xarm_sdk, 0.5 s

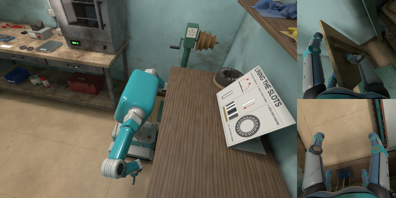R 103 -470 358, -25 1 -97, 86 45 -22, 126, tips 0 -73 123, 72 0 123, 0 72 123, -72 0 123. L 685 411 519, 76 22 -61, 20 -98 -10, 3, tips 0 5 123, 75 0 122, 0 -11 122, -88 0 115. Base. Camera 271 -837 1605, -11 70 -71, 98 19 3
right.set_servo_cartesian([103.3, -469.6, 358.4, -167.3, -7.3, 116.0])
right.set_gripper_position(850)
right.move_thumb(0.0, -72.6, 123.2)
right.move_index(72.4, 0.0, 123.3)
right.move_middle(0.0, 72.4, 123.3)
right.move_ring(-72.4, 0.0, 123.3)
left.set_servo_cartesian([685.4, 411.0, 518.9, -170.9, -52.1, 4.3])
left.set_gripper_position(23)
left.move_thumb(0.0, 5.4, 122.5)
left.move_index(75.3, 0.0, 121.8)
left.move_middle(0.0, -11.4, 122.4)
left.move_ring(-88.2, 0.0, 115.3)
base.move(0.0, 0.0, 0.0)

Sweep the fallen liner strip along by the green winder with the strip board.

right.set_servo_cartesian([103.1, -469.7, 358.3, -167.4, -7.2, 116.0])
right.move_thumb(0.0, -72.5, 123.2)
right.move_index(72.3, 0.0, 123.3)
right.move_middle(0.0, 72.3, 123.3)
right.move_ring(-72.3, 0.0, 123.3)
left.set_servo_cartesian([686.5, 403.3, 523.2, -170.8, -52.7, 4.3])
left.set_gripper_position(0)
left.move_thumb(0.0, -17.7, 105.4)
left.move_index(75.0, 0.0, 121.9)
left.move_middle(0.0, 23.5, 90.3)
left.move_ring(-84.3, 0.0, 118.3)
